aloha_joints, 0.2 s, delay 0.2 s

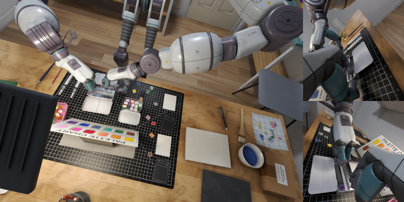R joints 52 42 -37 116 65 -59 -20, 626 -71 43, 9 18 -98, 44 87 20, 0, tips 29 54 100, 26 60 154, 8 54 93. L joints 108 49 -113 120 39 -24 15, 591 26 15, 29 -8 -95, -18 97 -14, 6, tips 24 -39 133, 27 -77 135, 9 -54 93. Torso joints 422. Base. Camera 948 177 654, -49 5 -87, -21 96 17
[1.891, 0.849, -1.976, 2.102, 0.679, -0.420, 0.268, 0.05, 0.024, -0.039, 0.133, 0.027, -0.077, 0.135, 0.009, -0.054, 0.093, 0.916, 0.724, -0.641, 2.017, 1.128, -1.027, -0.347, 0.00, 0.029, 0.054, 0.100, 0.026, 0.060, 0.154, 0.008, 0.054, 0.093, 0.422, 0.000, 0.000, 0.000]

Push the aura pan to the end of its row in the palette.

[1.868, 0.849, -1.968, 2.096, 0.658, -0.417, 0.271, 0.05, 0.024, -0.039, 0.133, 0.026, -0.077, 0.136, 0.009, -0.054, 0.093, 0.911, 0.686, -0.656, 2.016, 1.038, -1.020, -0.279, 0.00, 0.029, 0.055, 0.100, 0.026, 0.058, 0.153, 0.008, 0.054, 0.094, 0.422, 0.000, 0.000, 0.000]
